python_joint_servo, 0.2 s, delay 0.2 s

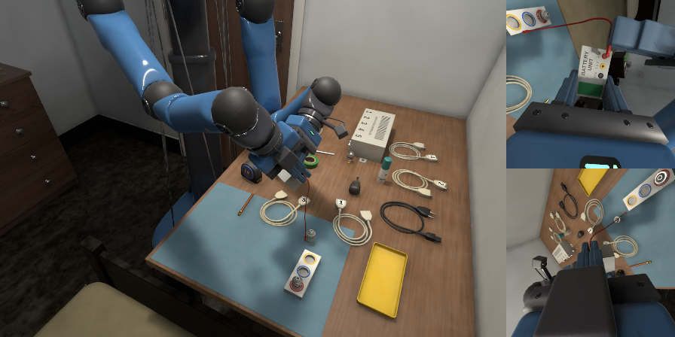R joints -31 59 57 37 -99 21, 590 249 275, -14 62 -78, 32 -72 -62, 4. L joints 23 10 128 51 -100 -149, 529 223 237, 62 -57 -55, 14 -61 78, 44. Torso joints 616. Base. Camera 1064 88 692, -77 9 -64, 12 99 0
right.servo_j([-0.545, 1.028, 0.995, 0.650, -1.730, 0.374])
right.gripper.move(0.004)
left.servo_j([0.404, 0.174, 2.238, 0.886, -1.751, -2.602])
left.gripper.move(0.044)
torso.move(0.616)
base.move(0.000, 0.000, 0.000)

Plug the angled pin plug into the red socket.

right.servo_j([-0.532, 1.017, 0.998, 0.650, -1.733, 0.358])
right.gripper.move(0.000)
left.servo_j([0.407, 0.172, 2.242, 0.886, -1.748, -2.602])
left.gripper.move(0.034)
